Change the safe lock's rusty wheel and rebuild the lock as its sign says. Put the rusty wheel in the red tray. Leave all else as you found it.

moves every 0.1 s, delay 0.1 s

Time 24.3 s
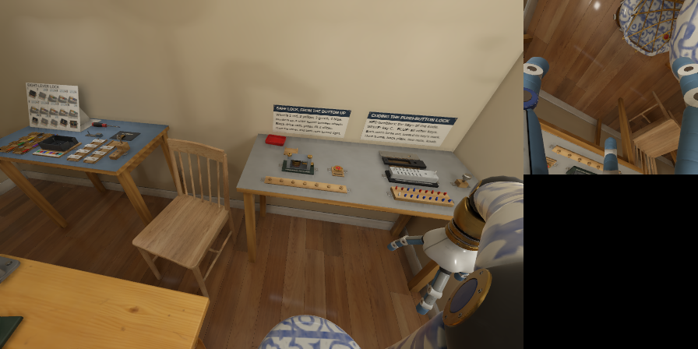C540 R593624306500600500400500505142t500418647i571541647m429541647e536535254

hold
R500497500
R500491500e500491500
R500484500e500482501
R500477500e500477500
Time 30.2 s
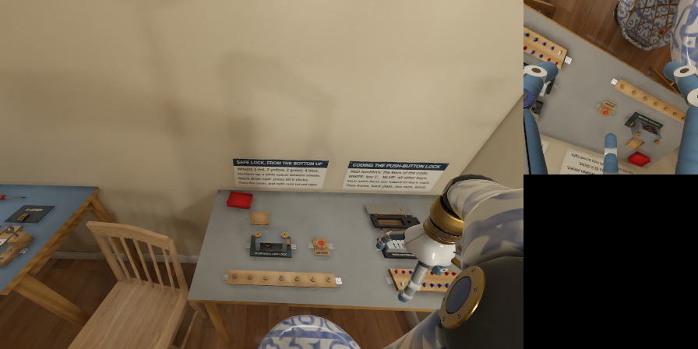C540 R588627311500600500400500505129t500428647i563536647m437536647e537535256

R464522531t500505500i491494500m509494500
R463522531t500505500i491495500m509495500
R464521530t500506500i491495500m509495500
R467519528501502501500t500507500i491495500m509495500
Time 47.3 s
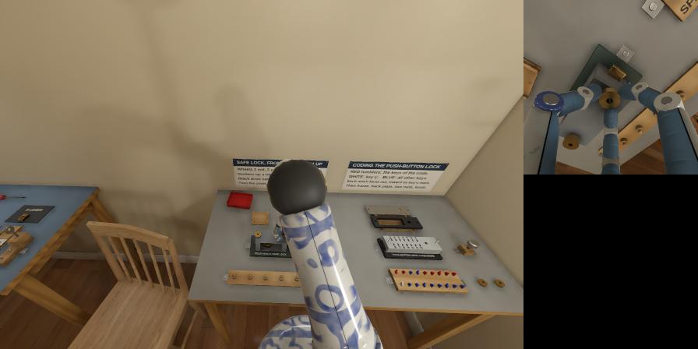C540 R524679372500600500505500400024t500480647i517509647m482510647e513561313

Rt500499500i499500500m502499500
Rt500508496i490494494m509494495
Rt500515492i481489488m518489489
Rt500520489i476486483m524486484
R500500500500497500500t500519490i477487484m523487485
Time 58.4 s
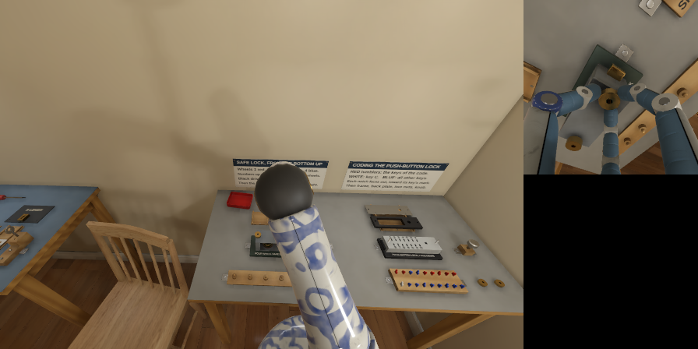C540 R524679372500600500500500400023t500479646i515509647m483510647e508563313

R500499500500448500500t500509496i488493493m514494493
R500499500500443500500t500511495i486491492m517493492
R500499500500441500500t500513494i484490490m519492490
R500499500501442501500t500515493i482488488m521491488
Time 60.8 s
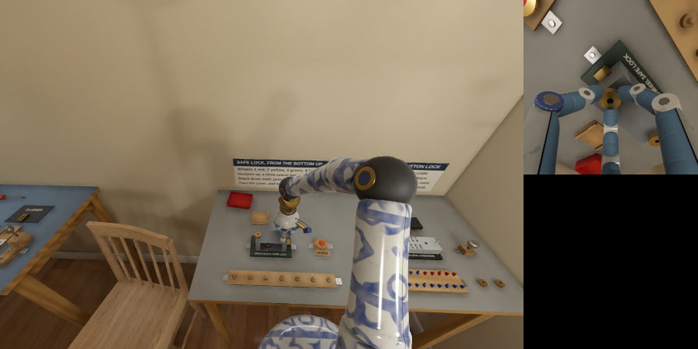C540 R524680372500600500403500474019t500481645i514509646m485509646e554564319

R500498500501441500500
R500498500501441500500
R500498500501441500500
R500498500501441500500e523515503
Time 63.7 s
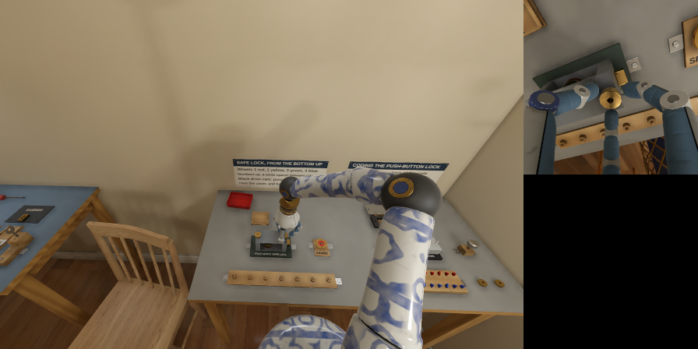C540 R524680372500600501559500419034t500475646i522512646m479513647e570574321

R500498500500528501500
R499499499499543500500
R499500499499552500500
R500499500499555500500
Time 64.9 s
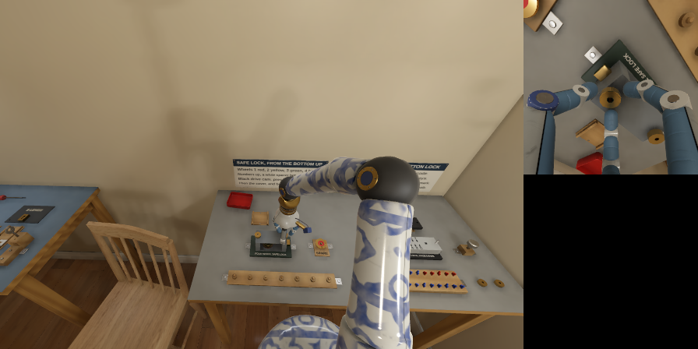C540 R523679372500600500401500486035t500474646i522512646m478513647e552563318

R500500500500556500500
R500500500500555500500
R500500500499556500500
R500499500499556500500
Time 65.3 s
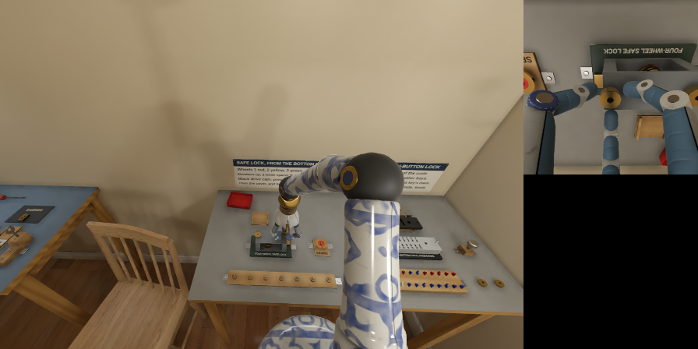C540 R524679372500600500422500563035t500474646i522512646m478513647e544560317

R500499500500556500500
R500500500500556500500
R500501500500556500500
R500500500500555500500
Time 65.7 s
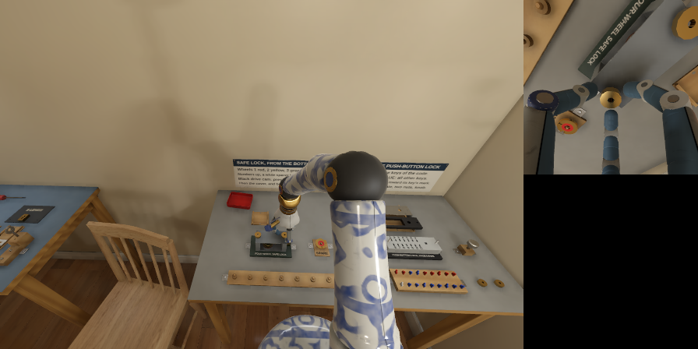C540 R523679372500600500494500600035t500474646i522512646m478513647e537559316

R500499499500555500500
R500500499500556500500
R500500500500556500500
R500500500499556500500
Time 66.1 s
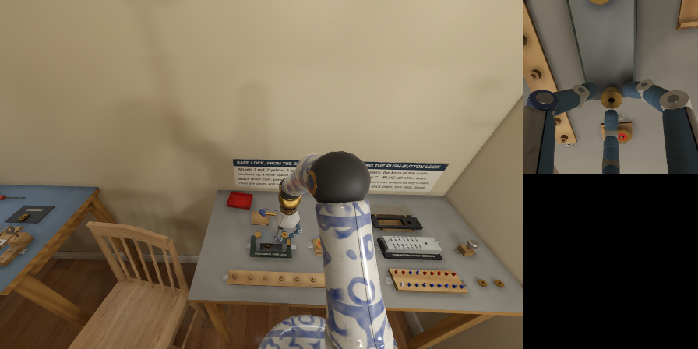C540 R523679372500600500570500572035t500474646i522512646m478513647e529558315

R500500500499556500500e487501498
R500500500500556500500
R500500500500555500500
R500500499500556500500
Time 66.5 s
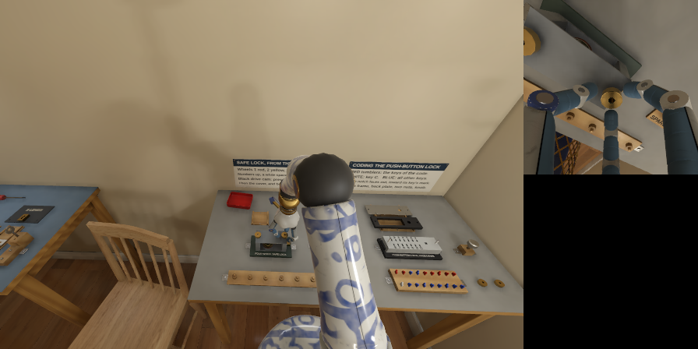C540 R523679372500600500600500497035t500474646i522512646m478513647e523559314

R500500499500556500500
R500500499499557500500
R500501500499552500500
R500501501500542499500
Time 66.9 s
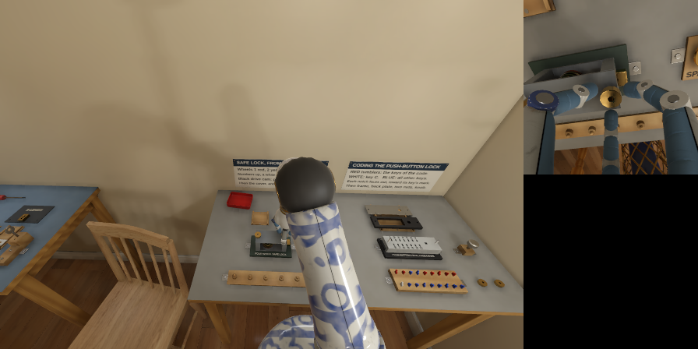C540 R523679372499600501573501432035t500474646i522512646m478513647e515560313

R500501500500528499500
R500501499500514500500
hold
hold
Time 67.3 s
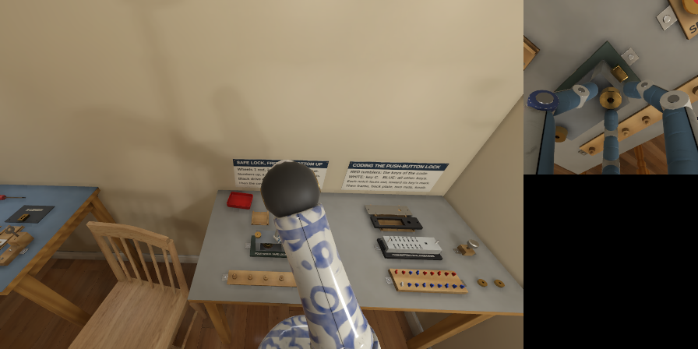C540 R523679372500600500527500404035t500474646i522512646m478513647e511562313

hold
R501499501t500504500i496499500m504497500
Ri496498500
R501500501t500504500i496498500m505497500
Rt500504500i496498500m505497500
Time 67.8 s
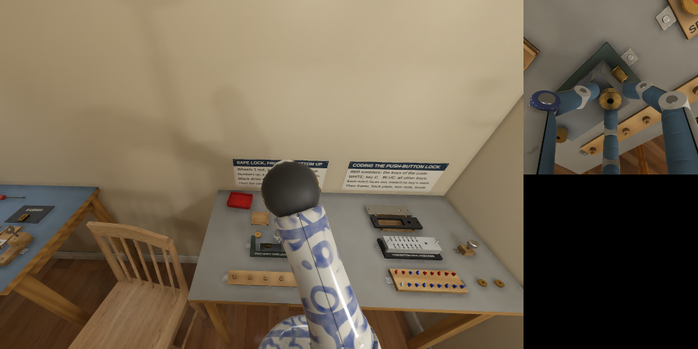C540 R524679372500600500527500404032t500476646i521512646m479512647e511562313

Rt500504500i496498500m505497500
Rt500504500i496498500m501500499
Rt500499500i496498500m500500499
Rt500503499i496497498m507496497
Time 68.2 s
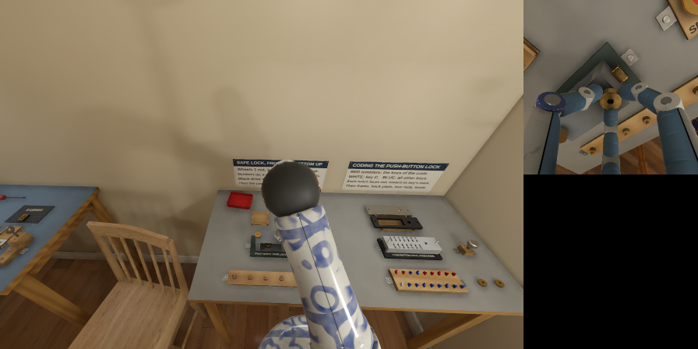C540 R524679372500600500527500404023t500481647i517510647m483510648e511562313

Rt500510495i488492493m516490492
R500500500500498500500t500514493i483490489m520488489
R500499500500488500500m519489490
R501499500500475500500t500513494i484491491m518489490
R500499500500460500500i485490491
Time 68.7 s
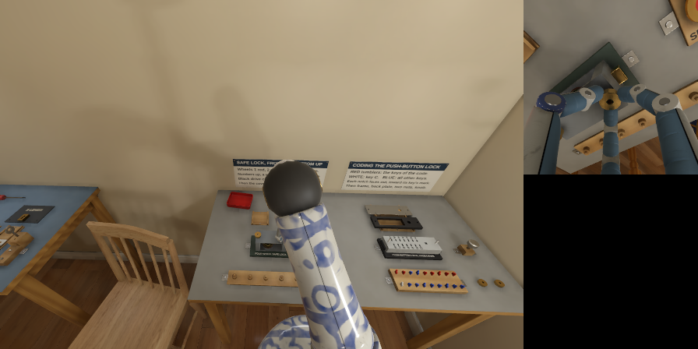C540 R524680372500600500538500408019t500482646i514509646m484509647e512562313

R500499500501448500500i486490491
R500499500501442500500t500515493i484488490m521489488
R500499500500440500500t500517492i482487488m523488486
R500499500500440500500t500519490i480486486m525487484
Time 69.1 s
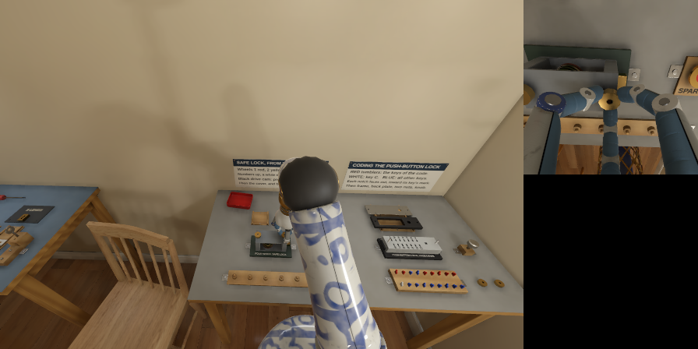C540 R524680372500600500591500460019t500482646i514509646m485509646e518560314

R500499500500440500500
R500499500500441500500
R500499500500441501500
R500498500500442501500
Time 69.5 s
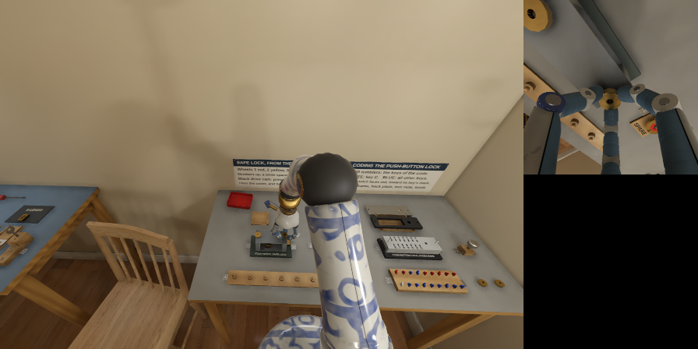C540 R524680372500600500589500545018t500482646i514509646m485509646e526559315

R500498499501442500500
R500499499501441500500
R500498499500441500500
R500498500500441500500e523502503
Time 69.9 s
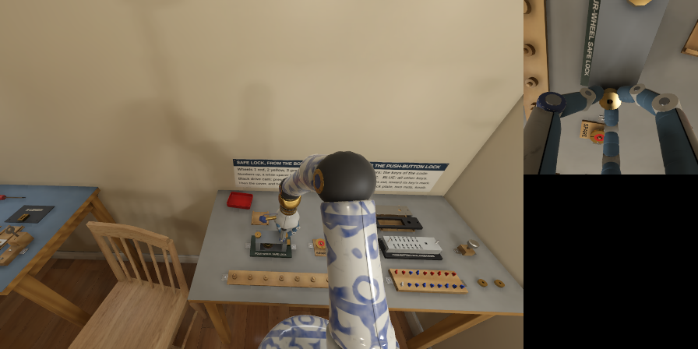C540 R524680372500600500534500594018t500482646i514509646m486509646e533559316

R500498500500441500500
R500498500500442500500
R500498500500441500500
R501498500500441501500i480485486
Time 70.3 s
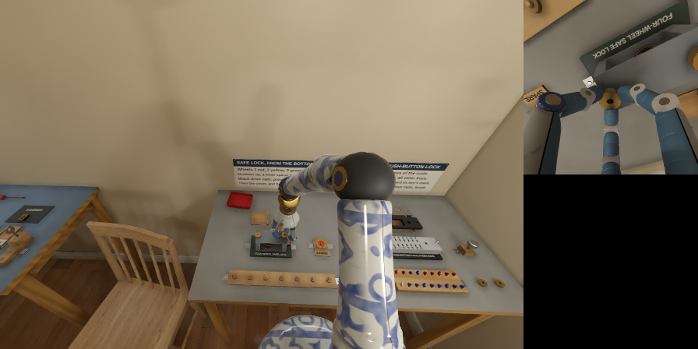C540 R524680372501600499441501581018t500482646i514509646m485509646e542560317

R501498500500441501500
R501498500501442500500
R500498500501441500500
R500498500501441500500
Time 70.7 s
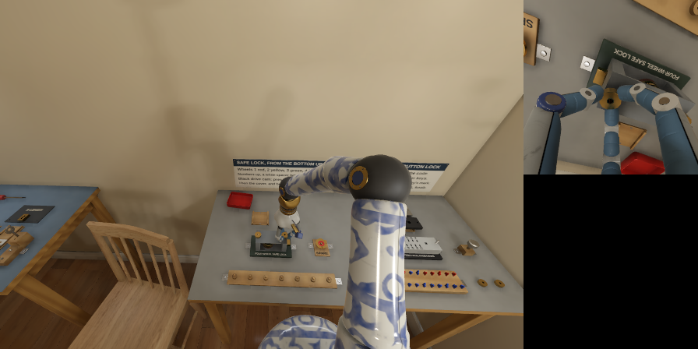C540 R524680372500600500400500507018t500482646i515508646m486510646e550562318

R501498500500441500500
R501498500500440500500m523485485
R500500500500441500500
R500500500501441500500
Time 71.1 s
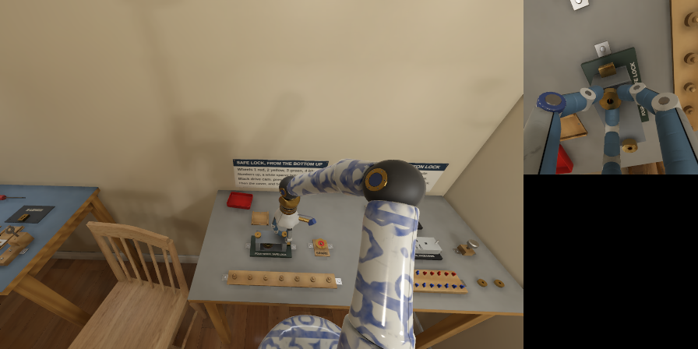C540 R524679372500600500431500428018t500482646i515508646m487510646e558566319

R500500500501441500500m522484485
R500500500501441500500
R500500501501443500500
R500500501500453500500e516513502
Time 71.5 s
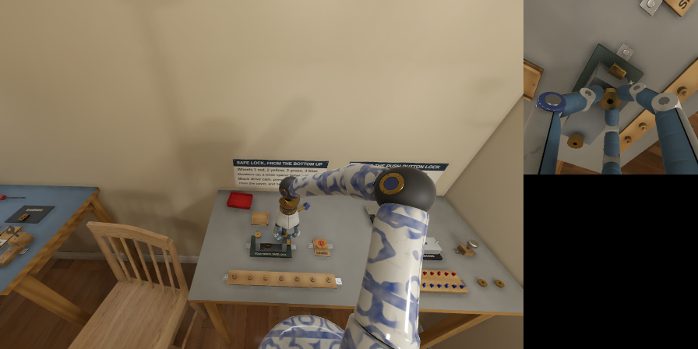C540 R523679372500600500500500400018t500482646i515508646m486510646e565570320

R500500500500466500500
R500500500500482500500t501518490i479487486m522483484
R500500500501494500500
hold
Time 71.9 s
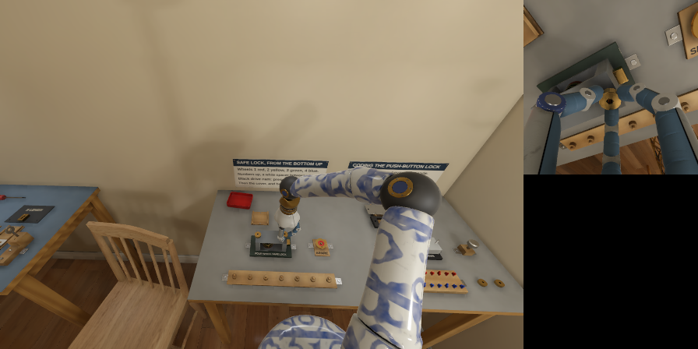C540 R524679372500600500550500414018t500482646i515508646m486509646e570574321

R500499501500500500500t501517492i482488489m520485487
Rt501519490i480486486m522484484
Rt501519490
Rt501519490
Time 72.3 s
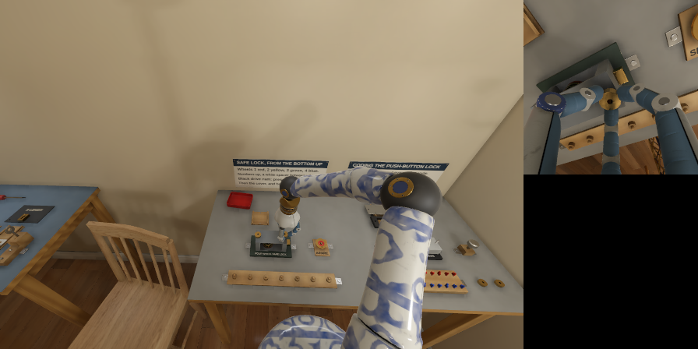C540 R524679372500600500551500414018t500482646i514508646m486509646e570574321

R499500500t501519490i480486487
R499499499
hold
R500498500t501516492i483488489m519485487
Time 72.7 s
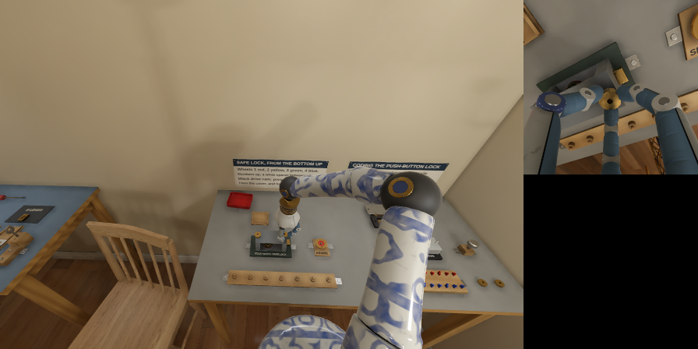C540 R523679372500600500551500414018t500482646i515508646m486509646e570574321

R500497500t501513494i487490492m515487490
R500496499t501513494
Rt501514493i487491492
Rt501515493
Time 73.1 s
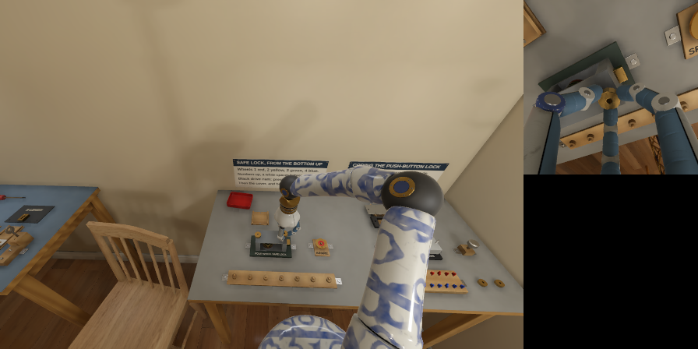C540 R523678372500600500551500414019t500481646i515507646m485508646e570573320

R500500500
hold
R500499500
R501494501
R502489503
R507488508500502500500
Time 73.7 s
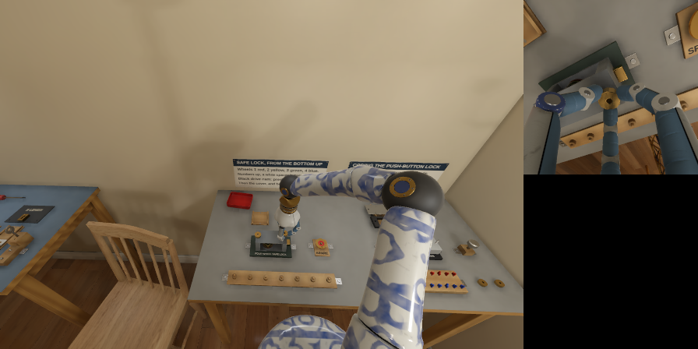C540 R524677372500600500551500414019t500481646i515507646m485508646e570573320

R513489515500505500500
R520494524500510500500
R526498531499514500500
R528500533499516500500t501515493i487492493m515488491
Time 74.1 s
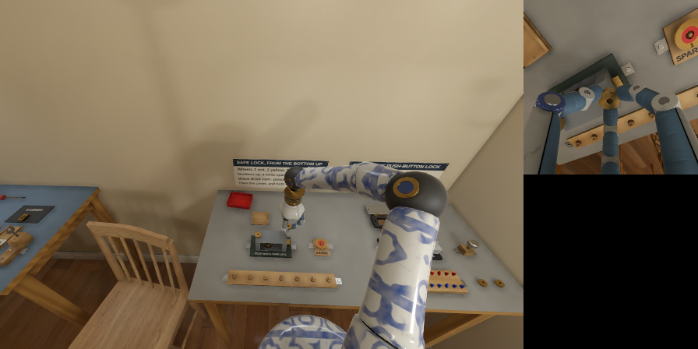C540 R527673377500600500546500411019t500481646i515507646m485508646e571573320

R527500532500515499500t501515493
R522504526500513499500t501517491i485490491m517487488
R516510520500511499500t501519490i483488489m520486486
R510519513501507499500t501521489i481487487m522485484
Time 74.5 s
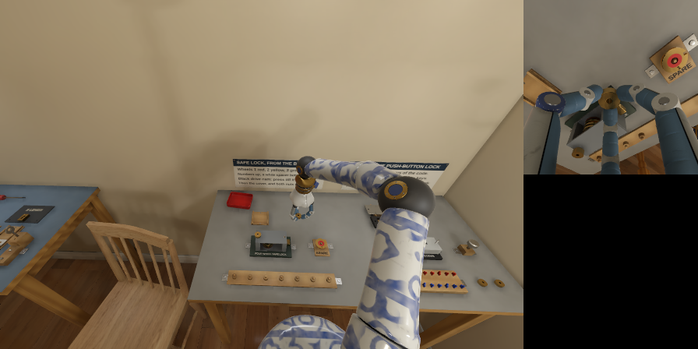C540 R540674391500600499523499403019t500481646i515508646m485508646e571580324

R505527506501503499500t501519491i483488490m520486487
R502536502t501520489i480487487m521485485
R500542501t501520489e502524510
R500537500t501520489
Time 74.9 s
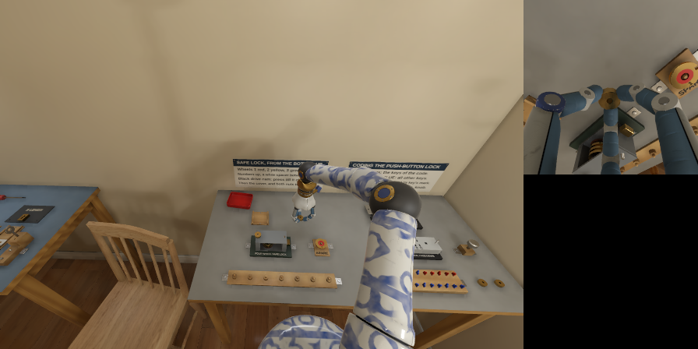C540 R543682395501600499517499401018t500481646i515507646m486508646e571587328

R500527500t501520490i480487488
R500517500t501520490
R500510500t501515493i487491492m514488491
R500504500500501500500t501514493i487491492
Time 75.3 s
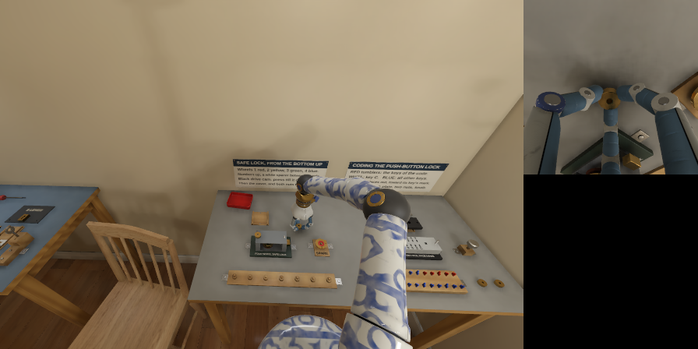C540 R543698395501600499517499401018t500481646i515508646m486508646e571595331

R500501499t501515492
Rt501516492
Rt501516492
R500500500t501512495i490493495m511491494
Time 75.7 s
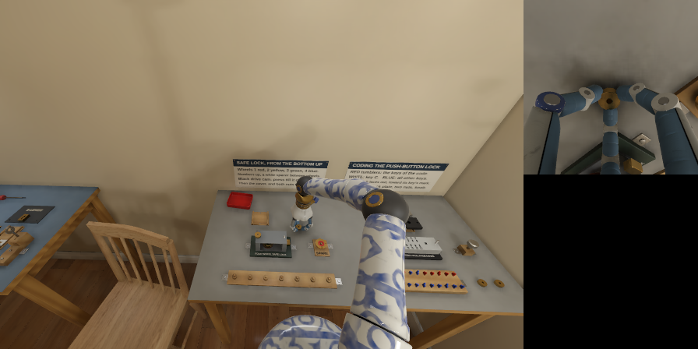C540 R543699395501600499516499401019t500481646i515508646m485508646e571595331

Rt500504498i497497498m504497498
Rt500499500i501500500m499500500
Rt500499500i501500500m499500500
Rt500498500i501501500m499501500
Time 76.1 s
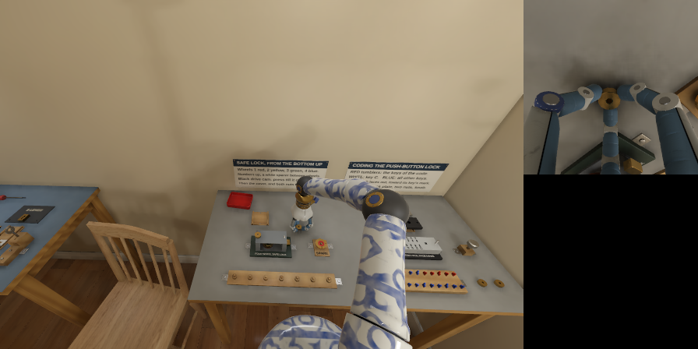C540 R543699395501600499516499401022t500480646i516508646m484509647e571595331

Rt500498500i502501500m498501500
Rt500495500i506503500m494503500
Rt500494500i505503500m493504500
Rt500494500i504503500m493504500
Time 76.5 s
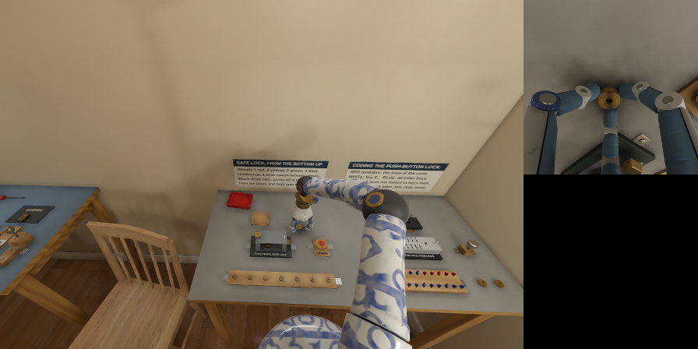C540 R543699395501600499516499401029t500476646i519510646m481510646e571595331

Rt500495500m495504500
hold
Rt500501500i498500500m501500500
R500498500t500508498i490495496m511494496
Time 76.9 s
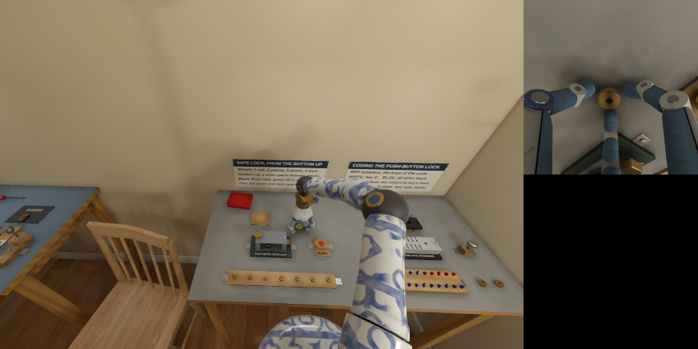C540 R543699395501600499516499401039t500471646i522512646m476514646e571595331

R500493500t500516495i482490491m519489492
R500487500500502500500t500518493i479488488m523487488
R500482500500511500500t500496503i509505504m493504504
R500479500500522500500t500490504i516508507m486508507
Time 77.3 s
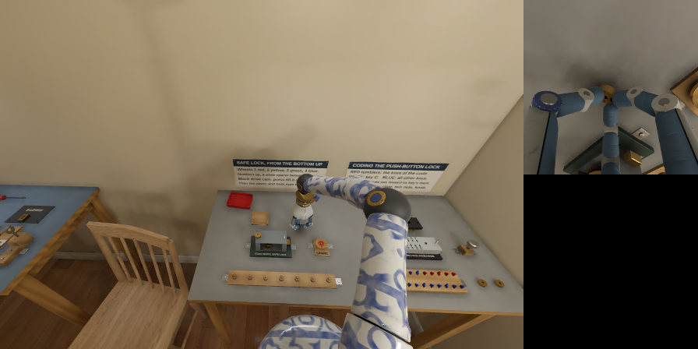C540 R543695395501600499513499401005t500485642i507505640m493504639e571594331

R500480500500535500500t500489505i516509507m485509508
R500481500500545501500t500496501i507504502m493504502
R500482500499549501500m498501500
R500481500499549500500
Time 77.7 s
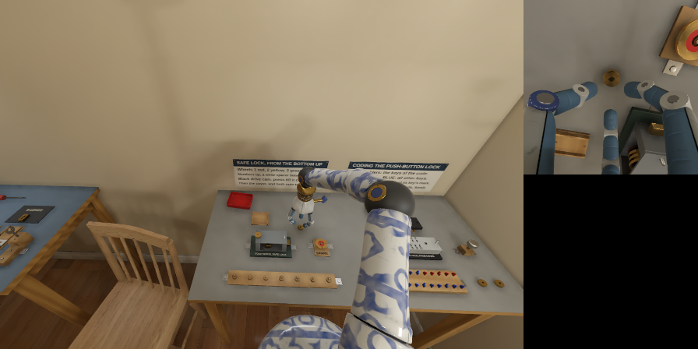C540 R543687395500600499459499409036t500474647i523513647m478513647e568586329

R499482500499549500500
R499482499499549500500e492486495
R497483498499549500500
R495484497500549500500i500499500
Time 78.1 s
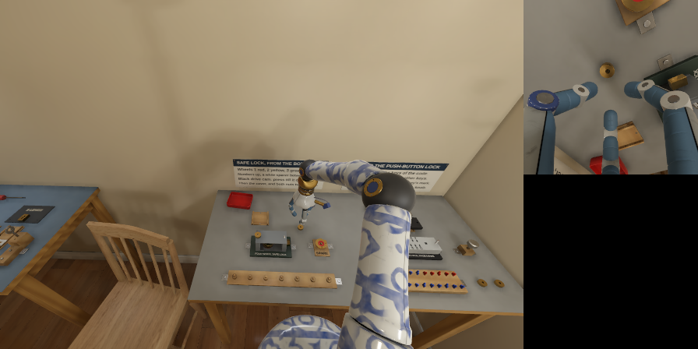C540 R543679395500600499409499459036t500474647i523513647m478513647e564579327

R491486496500549500500
R488489494499549501500
R486494493499549501500
R484497492499550500500
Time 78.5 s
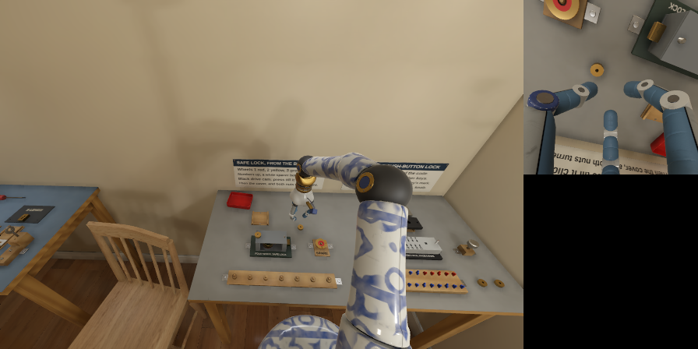C540 R538674393499600500405499530036t500474647i523513647m478513647e558572324

R483499492500549500500
R484499492500549500500
R484500492499550501500
R484500492499550501500
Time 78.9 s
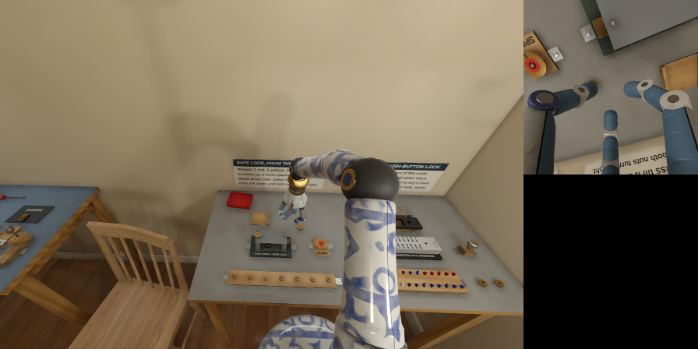C540 R531673390499600501449499586036t500474647i523513647m477513647e549567323

R484500492500549500500
R483500491500549500500
R483500491499550500500
R484500492499550501500
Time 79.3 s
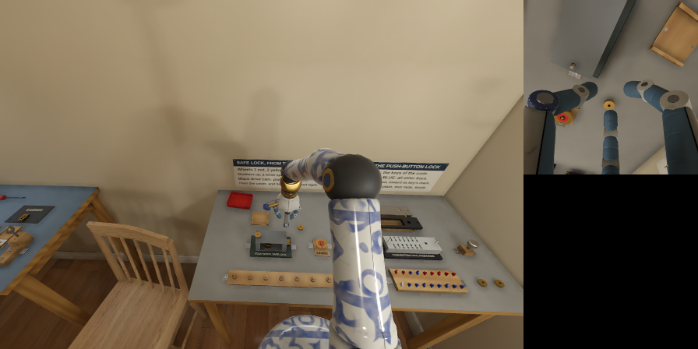C540 R524673386499600502519498598036t500474647i523513647m477513647e539563321

R484500492500550501500
R484499492500550500500e480496494
R484500492500549500500
R484500492499549500500
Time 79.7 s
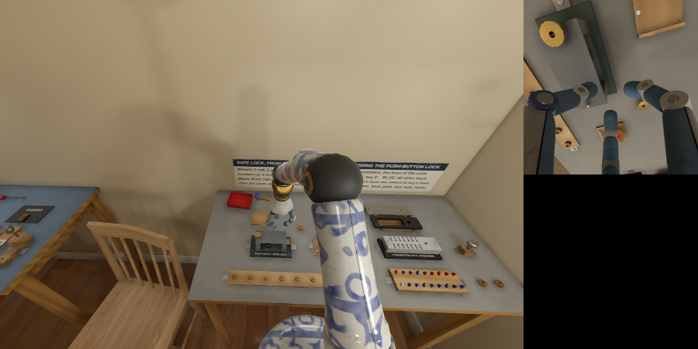C540 R518673383500600502574499567036t500474647i523513647m477513647e529561318

R483500492499549500500
R483500492500549500500
R484500492500549500500
R484500492500550501500
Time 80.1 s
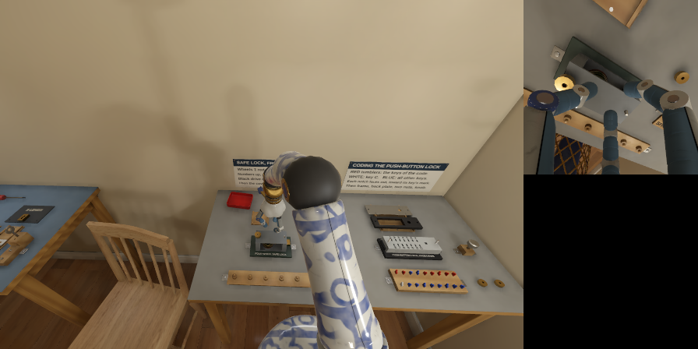C540 R511673380501600501600499501036t500474647i523513647m477513647e520561315

R484500492500549500500
R484500492500549500500
R484500491499548500500
R484500492499542501500
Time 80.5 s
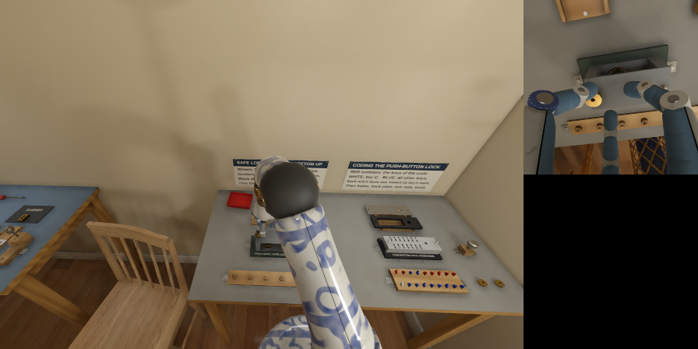C540 R504673376501600501569500427036t500474647i523513647m477513647e510561312

R485500493500526500500
R487500493
R492500496500501500500
hold
